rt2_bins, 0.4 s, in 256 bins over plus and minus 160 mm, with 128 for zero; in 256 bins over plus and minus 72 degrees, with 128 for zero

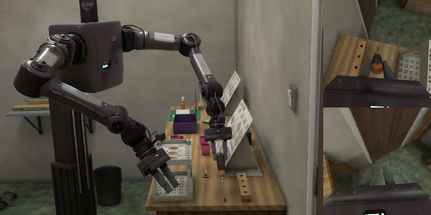R 548 -320 215, 64 -4 -77, -6 -100 0, 34. L 548 142 153, 23 -40 -89, -87 -49 0, 32. Base. Camera 1127 -1481 787, -45 86 -23, 89 45 -5

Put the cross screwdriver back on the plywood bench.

0 128 128 128 128 128 128 175 113 156 94 145 137 129 255 128 128 128
